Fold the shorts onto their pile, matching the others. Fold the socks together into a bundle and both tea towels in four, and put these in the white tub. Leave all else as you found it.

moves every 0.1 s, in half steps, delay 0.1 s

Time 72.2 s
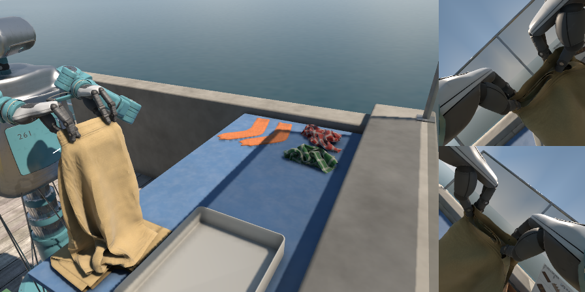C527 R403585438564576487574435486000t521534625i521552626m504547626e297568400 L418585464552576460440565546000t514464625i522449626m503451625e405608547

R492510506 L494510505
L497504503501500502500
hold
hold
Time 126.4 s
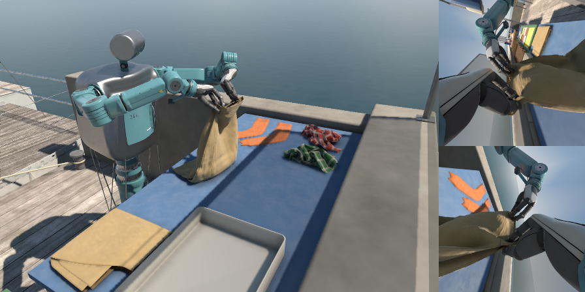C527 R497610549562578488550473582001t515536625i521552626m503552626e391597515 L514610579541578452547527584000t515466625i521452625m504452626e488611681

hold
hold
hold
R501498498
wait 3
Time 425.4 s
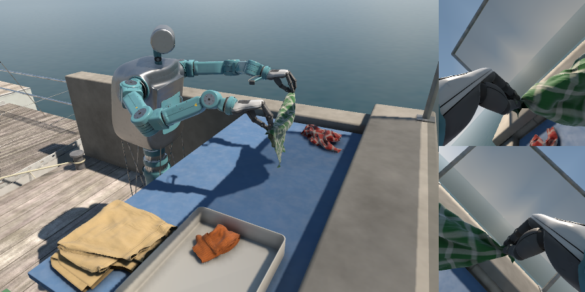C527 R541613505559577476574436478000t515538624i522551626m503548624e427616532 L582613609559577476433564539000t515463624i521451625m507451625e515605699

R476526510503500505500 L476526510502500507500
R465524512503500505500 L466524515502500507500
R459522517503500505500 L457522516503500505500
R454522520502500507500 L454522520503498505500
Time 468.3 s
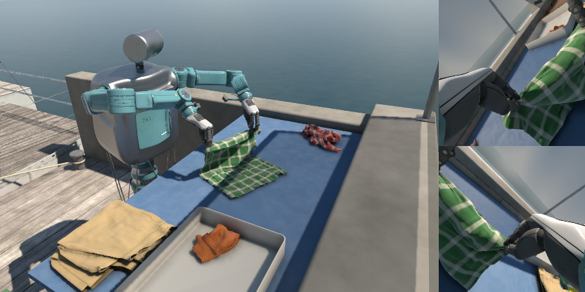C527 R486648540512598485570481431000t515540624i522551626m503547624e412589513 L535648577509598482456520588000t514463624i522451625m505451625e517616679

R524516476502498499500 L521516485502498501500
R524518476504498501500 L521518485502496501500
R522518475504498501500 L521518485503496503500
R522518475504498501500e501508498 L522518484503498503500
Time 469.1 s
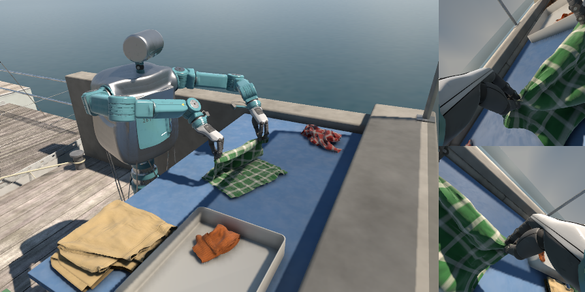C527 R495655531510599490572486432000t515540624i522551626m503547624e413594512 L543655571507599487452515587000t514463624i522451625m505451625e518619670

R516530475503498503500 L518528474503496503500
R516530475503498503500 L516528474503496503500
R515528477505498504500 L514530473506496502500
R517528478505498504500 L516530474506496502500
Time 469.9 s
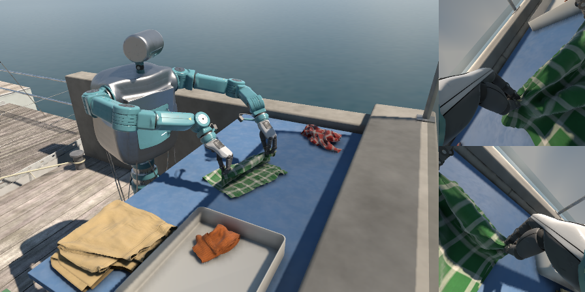C527 R502668521505600496574494434000t515540624i522551626m503547624e415603512 L550668560503600494447506584000t514463624i522451625m505451625e518622654

R518530474503498503500 L518528474504498501500
R518530476503498503500 L518530476504498501500
R514532481503498503500 L515532479503496503500
R512532487501500502500 L511532484503496503500
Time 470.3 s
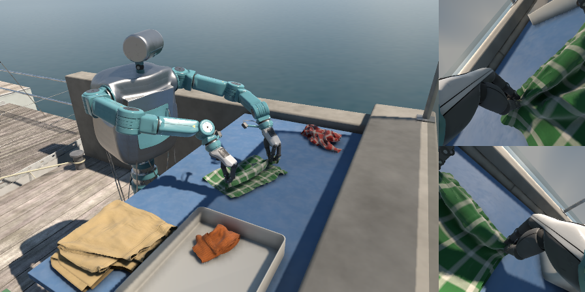C527 R506674516502600499575498434000t515540624i522551626m503547624e417607514 L554674555501600497446503584000t514463624i522451625m505451625e516624645

R507530492501500502500 L507528492504498501500
R503528497 L503526497
R499522502 L499524502
R497520503 L497520503
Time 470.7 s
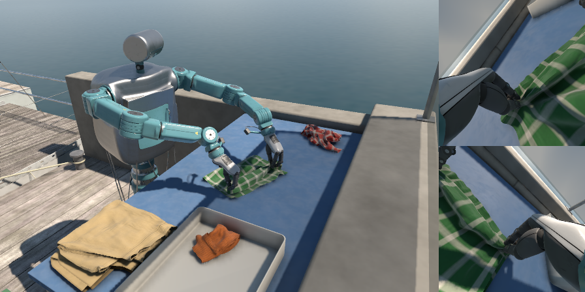C527 R507680514500600500575500434000t515540624i522551626m503547624e419612516 L556680553500600500444500583000t514463624i522451625m505451625e514626640

R497516503 L497516503
R497512503 L498512501
L499508502
hold
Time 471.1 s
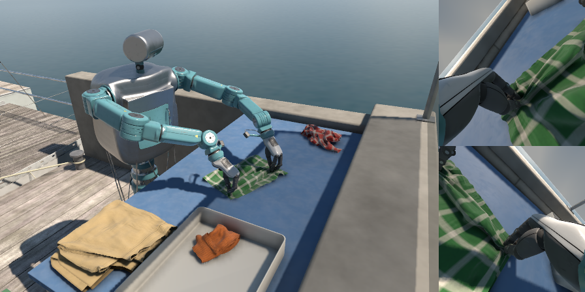C527 R507683515500600500575500434000t515540624i522551626m503547624e419614516 L555684554500600500444500583000t514463624i522451625m505451625e513628640

hold
hold
hold
R501504498500502500500 L501502498
R501508498500504500500 L502506499500498500500
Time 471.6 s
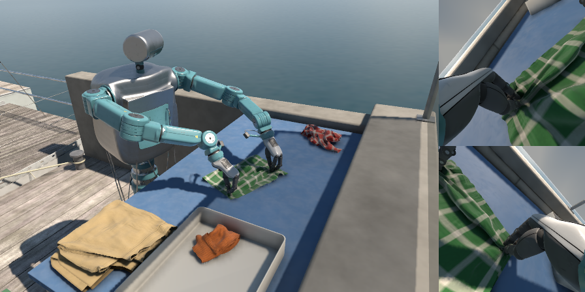C527 R507684515500600500575500434000t515540624i522551626m503547624e419614516 L555684554500600500444500583000t514463624i522451625m505451625e513628640

R502510499500504500500 L501508496
R502508499500504500500 L501508496500498500500
R501508498
hold
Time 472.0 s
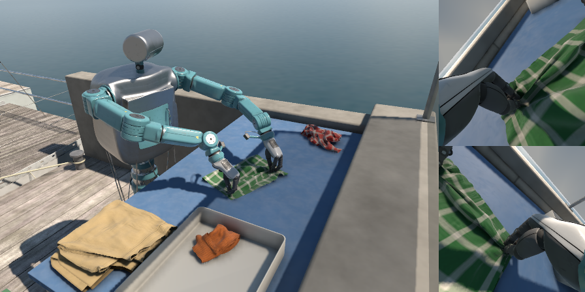C527 R507685514501600500573499432000t515540624i522551626m503547624e420615517 L555685553500600499443500582000t514463624i522451625m505451625e513628639

hold
R501508498t505530485i497477488m502494496 L503504497t505468485i496521489m500508495
R501508496t502512494i499493496m501505499 L506504495t503488495i499500499m499494499
R504508495t501490500i499513500m500519502 L506504493t501511500i500481501m499477502
R504506495t500482501i499518500m500522501 L506504493t501521500i500475500m499473501
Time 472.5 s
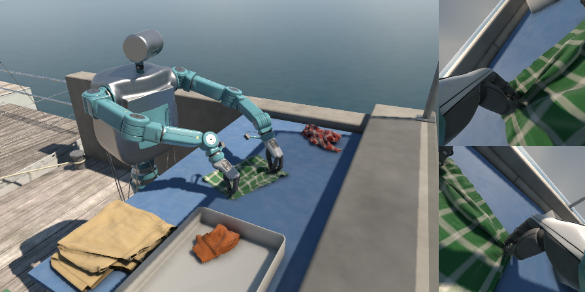C527 R507685514501600500573500432000t515541623i522553626m504551624e420615517 L556685553500600500443500582000t514462624i522449626m505447624e513628638

R504504495t501478502i499521499m501520501 L504502493t501525501i499476499m500479500
R504502495t500481501i499517499m501515500 L504504493t500514500i498478498m500485499
R505504497t500486500i499512498m501510500 L506504493t500505500i498484498m500491499
R504504499i500506499m501506500 L506502495
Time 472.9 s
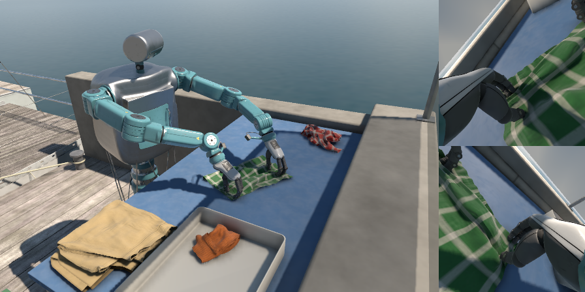C527 R508685512500600500573500432036t515522624i521574625m504574625e420615518 L557686551500600499443500582047t515483624i521421624m504422624e512628636

R502502499t500499501i501502501m500504500 L506502495i500500501
R503502497t501514499i501494501m500496500 L504502493t500493500m500499501
R504502495t502528495i500485499m499491499 L504502493t501486498i501509501m500503500
R504504495t503537488i499478495m500486497 L504502493t501478496i501513500m500507500
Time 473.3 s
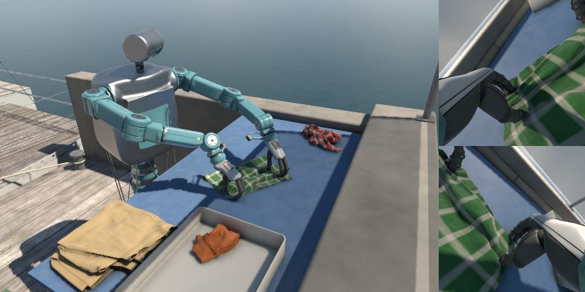C527 R509685512500600500573500432036t515524624i521574625m505576625e421616518 L558686550500600500443500582048t515482624i520418625m504418625e511628634

R506502495 L504502493t502476494i500515498m500508499
R506500495500500500500t501510496i500492498m500493499 L504502495t501487497i500509499
R504500495t500498502i500499500m500499501 L506502495t499519503i500495501m500499501
R503500497t499494504i500501501m500501502 L506500495t498525505i501490502m500496502
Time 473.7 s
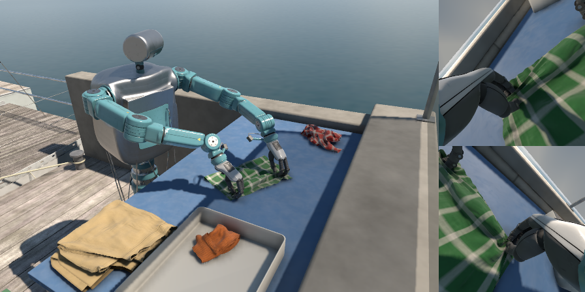C527 R509686511500600500573500432001t517548618i521562623m504565623e421616519 L559686549500600500443500582016t517460620i521431624m504427624e510628631

Rt499493504m500501501 Lt499522504i501490502
Rt499493504i500502502 L501502498t500508501i501493501m500497502
Rt499495502 Lt500502500
Rt500496502i500502501
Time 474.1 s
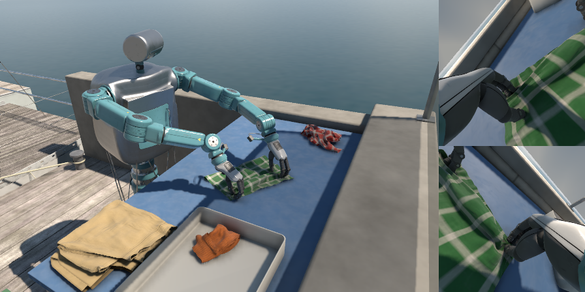C527 R510686511500600500573500432010t516539623i521564625m504566624e422616519 L559685548500600499443501582046t515483624i522420626m504424626e509627630

Rt500497501m500499501 Li500502500
Rt500497501m500500501 Lt500502500i499502499m499495500
R500496500t500493501i501504500m500503501e502490501 L500500500
R500492500t500484501i501509500m500509500 L500494500t500501500
R500490500t500480501i500512501m500512500 L500490500m500497500
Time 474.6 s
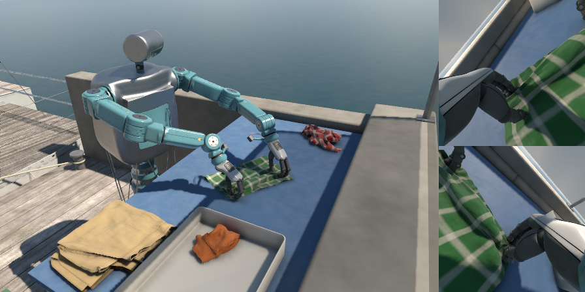C527 R510685511500600500573500432015t515536624i521566625m504566625e422616519 L559685548500600500443501582047t515484624i521422625m504422626e509627630

R500490500498500499500t500484500 L502488501m501500500
R500488500i500505500 L502488501m501502499
R500488500m500502500 L499488502498500499500
R500490500 L498490501m500502500
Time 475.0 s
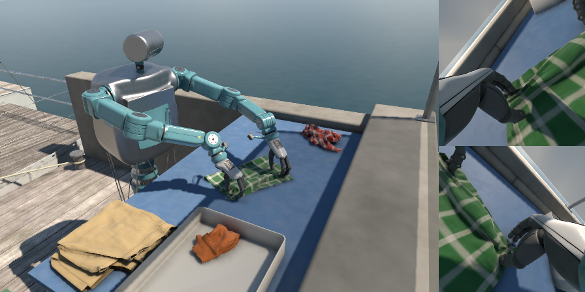C527 R510683511501600499573499432045t515517624i521577626m504577625e421614519 L559683548500600500443500582049t515484624i521421625m504420626e510626630

R500490500 L500490500
R500490500 L500490500
R498490499499500498500 L500490500
L500494500
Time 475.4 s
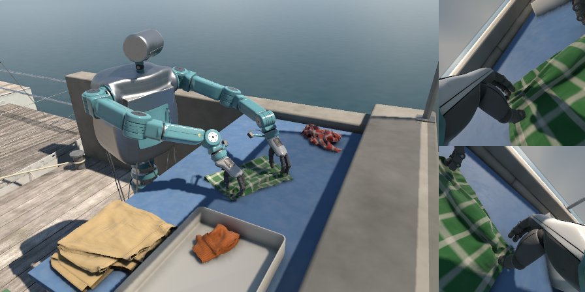C527 R510681511501600499573499432047t515516624i521578625m504578625e421612518 L559681548500600499443501582048t515484624i521421625m504422625e511625632

R500498500
hold
hold
R498492499 L501494504498498499500
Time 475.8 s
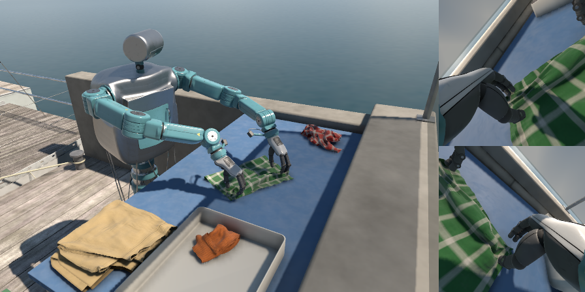C527 R510680511502600499573498432047t515516624i521578625m504578625e421612518 L559680548500600499443501582048t515484624i521421625m504422625e511625632

R498484499498500499500 L500484508497498497500
R497474497497500497500 L500474513495496496500e517488532
R495468496495500494500 L501468517495496496500
R489462495493500494500 L501462523493496496500
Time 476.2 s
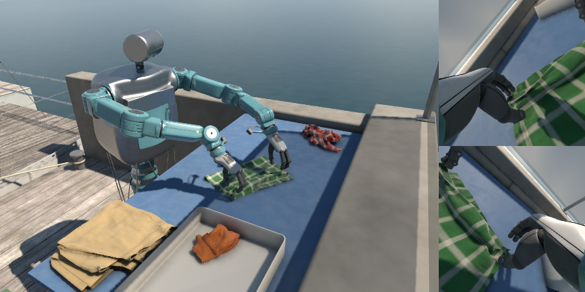C527 R509675510504600497573495432047t515516624i521578625m504578625e419609516 L559675551503600496441505581048t515484624i521421625m504422625e514623638

R487458494493500494500 L502458530493494496500
R485458493495498494500e477470480 L501460540493494496500
R480462490495496494500e475468480 L501462546495494496500
R476464489495494494500 L501464552495494496500
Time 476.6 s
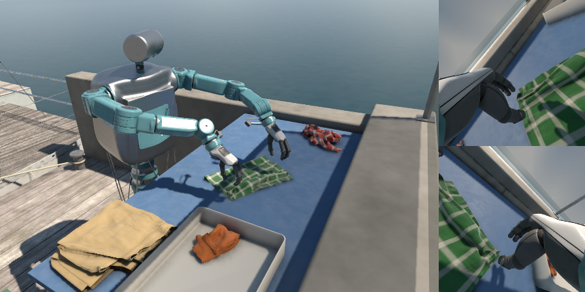C527 R507667509508599493574489433047t515516624i521578625m504578625e416605513 L560668557506599491438511578048t515484624i521421625m504422625e517622647

R474466488497494495500 L500464554495494496500
R472468488497494497500 L499470560497494497500
R469470486497492497500 L499472565497494497500
R464474487497492497500 L498474568497494497500
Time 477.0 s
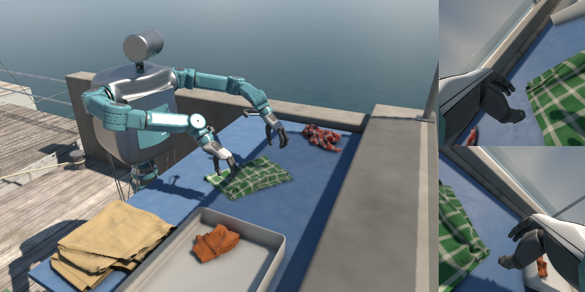C527 R500659506512599490577484438047t515516624i521578625m504578625e406599506 L560660571510599488435516574048t515484624i521421625m504422625e518619665

R462478487497492497500 L498478570497494497500
R464484487497494497500 L496484568497494497500
R468490488499494498500 L498488562
R472492489499496498500 L498494554498496499500
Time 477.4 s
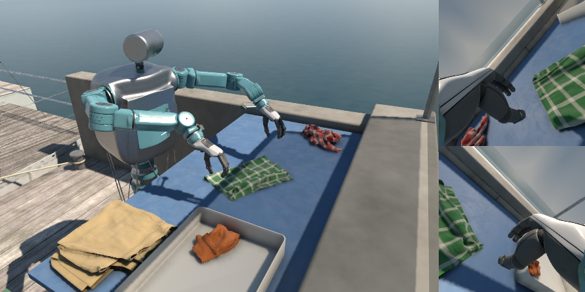C527 R493656503515598489579481441047t515516624i521578625m504578625e399598502 L559656584513598486432519571048t515484624i521421625m504422625e517618677

R476496491499496498500 L497496545498496499500
R481498494 L498498533
R487500496 L499500523500498500500
R493500496500500500500 L498502512
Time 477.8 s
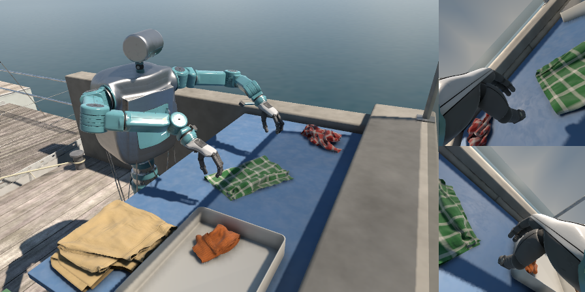C527 R489655502517598488580479444047t515516624i521578625m504578625e392597500 L559655592514598485431520570048t515484624i521421625m504422625e515617686

hold
R500500500 L500500500
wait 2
B501497506
B503491516
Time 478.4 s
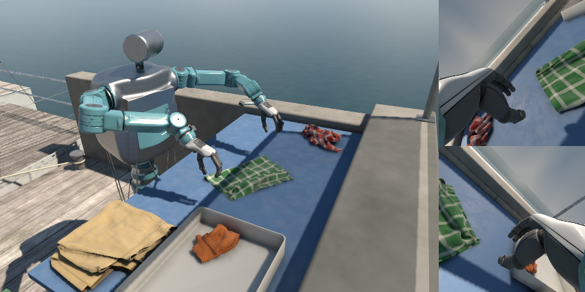C527 R488655502517598488580479444047t515516624i521578625m504578625e392597499 L559655594514598485431520569048t515484624i521421625m504422625e514617688

B505484528
B508478539
B510473548
B512469557
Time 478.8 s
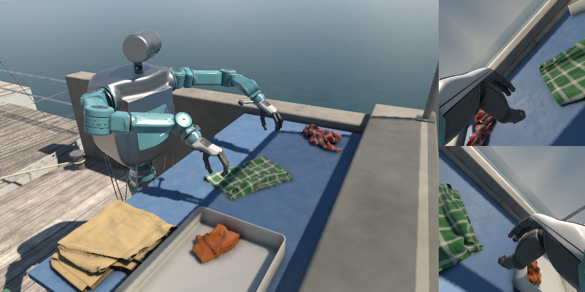C527 R497655504518598490585479452047t515516624i521578625m504578625e404597491 L559655603516598487424520562048t515484624i521421625m504422625e503617693

L500500500 B514465564
B515461570
B516459574
B516458576
